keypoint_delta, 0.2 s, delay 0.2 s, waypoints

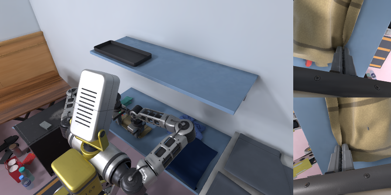R -81 860 698, -6 100 5, 65 0 76, 4. L -202 860 807, 2 100 -2, -65 0 -76, 3. Base. Camera 873, -2 63 78, 100 3 0

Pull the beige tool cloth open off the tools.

R499503500500500495505500502 L498502501499500495505500501 B500500500
